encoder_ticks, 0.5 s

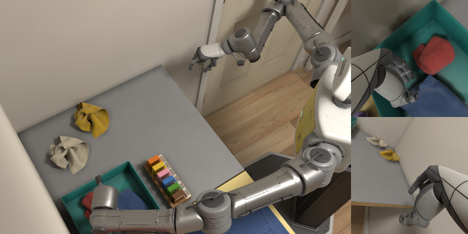R joints 50 73 -59 142 26 -64 74, 572 -183 118, 29 10 -95, 90 31 31, 34, tips 13 16 134, 16 85 136, 7 47 81, -11 43 71. L joints 82 62 -101 36 -66 75 -143, 714 501 47, -35 -39 -85, -56 -64 52, 28, tips 15 -29 134, 25 -73 136, 7 -73 135, -11 -74 131. Torso joints 577. Base. Camera 452 919 1504, 9 -52 -85, -96 -26 6
2622,2875,1379,3663,2340,1320,2884,34,13,16,134,16,85,136,7,47,81,-11,43,71,2983,2755,900,2463,1296,2897,416,28,15,-29,134,25,-73,136,7,-73,135,-11,-74,131,577,0,0,2048

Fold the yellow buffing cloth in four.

2622,2875,1379,3663,2340,1320,2884,34,13,16,134,16,85,136,7,47,81,-11,43,71,3010,2788,887,2538,1249,2851,470,31,15,-27,134,25,-74,135,7,-74,135,-11,-74,131,577,0,0,2048
